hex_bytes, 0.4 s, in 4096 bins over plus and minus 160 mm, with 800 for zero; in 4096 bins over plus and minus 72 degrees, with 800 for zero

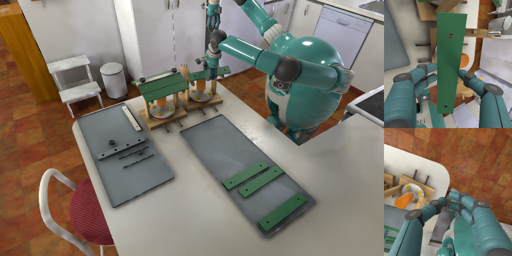R 115 557 1386, 0 100 0, 60 0 80, 3, tips 0 -11 145, 12 10 147, -12 10 146. L 74 639 1068, -14 91 40, -34 -42 84, 39, tips 0 28 145, 12 -27 146, -12 -28 146. Base. Camera 874, 0 69 72, 100 0 0

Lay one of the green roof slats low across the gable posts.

800800800800800800F8480080080080080080080080080085F8088158147BE7E0CFA800800800800800800800800800800800800
